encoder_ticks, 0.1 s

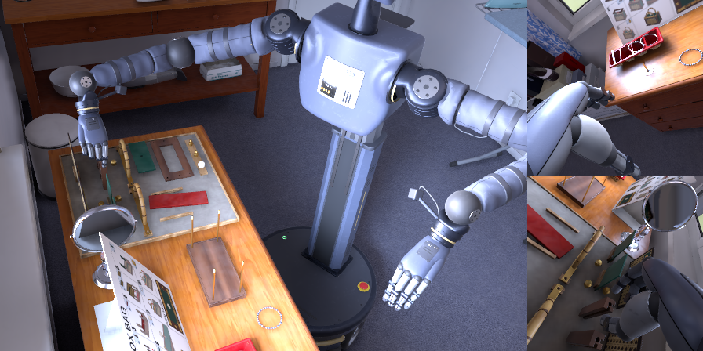R joints 48 57 -38 51 100 -79 -79, 559 -492 128, 0 0 -100, 51 86 0, 21, tips 15 21 124, 15 72 125, 6 43 75, -10 40 66, -21 39 60. L joints 46 94 -56 117 76 -44 20, 461 419 223, 0 0 -100, -99 17 0, 96, tips 15 12 123, 21 -106 124, 4 -106 125, -13 -107 122, -28 -104 102. Torso joints 760. Base. Camera 1311 552 1202, -63 -40 -67, -60 79 9
2597,2691,1612,2633,3188,1153,1154,21,15,21,124,15,72,125,6,43,75,-10,40,66,-21,39,60,2575,3119,1406,3376,2913,1546,2273,96,15,12,123,21,-106,124,4,-106,125,-13,-107,122,-28,-104,102,760,0,0,2048

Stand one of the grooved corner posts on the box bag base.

2584,2682,1615,2617,3187,1165,1135,21,15,21,124,15,72,126,6,43,75,-10,40,66,-21,39,60,2575,3121,1406,3377,2914,1548,2273,96,15,12,123,21,-106,124,4,-106,125,-13,-107,122,-28,-104,102,760,0,0,2048
